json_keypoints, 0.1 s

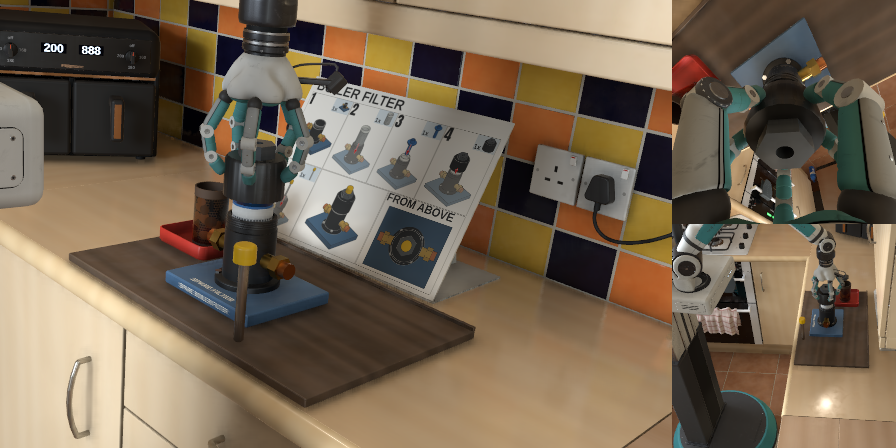R 575 208 202, 1 0 -100, -99 -15 -1, 75, tips 0 -44 146, 43 -13 146, 27 38 146, -27 37 146, -43 -14 146. Base. Camera -61 -680 477, 63 71 -30, 76 -64 11
{"arm": {"points": [574.5, 207.4, 321.8, 622.1, 214.8, 202.1, 528.2, 200.2, 201.6], "thumb": [0.0, -43.8, 146.3], "index": [42.8, -13.4, 146.0], "middle": [27.1, 37.6, 146.4], "ring": [-27.5, 37.5, 146.3], "little": [-42.6, -13.6, 146.0]}, "base": [0.0, 0.0, 0.000]}

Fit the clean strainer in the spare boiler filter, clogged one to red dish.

{"arm": {"points": [574.8, 207.3, 319.4, 615.0, 213.6, 199.6, 535.6, 201.3, 199.2], "thumb": [0.0, -22.0, 138.4], "index": [13.9, -3.7, 135.1], "middle": [6.3, 11.4, 133.5], "ring": [-7.4, 12.4, 134.3], "little": [-13.7, -4.6, 135.1]}, "base": [0.1, 0.0, 0.000]}
